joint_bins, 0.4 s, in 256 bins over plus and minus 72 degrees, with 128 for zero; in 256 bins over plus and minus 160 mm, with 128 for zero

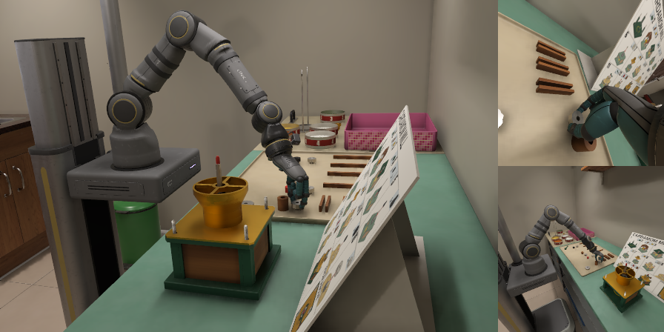R joints -14 36 -24 107 -44 17 85, 537 -109 823, 0 0 -100, 68 -73 0, 10, tips 13 24 104, 14 57 105, 5 37 56. Torso joints 510. Base. Camera 707 -1046 1203, -28 92 -29, 96 27 -6

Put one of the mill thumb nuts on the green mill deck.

147 109 144 133 133 129 96 0 128 128 128 128 128 128 128 129 126 128 128 128 128
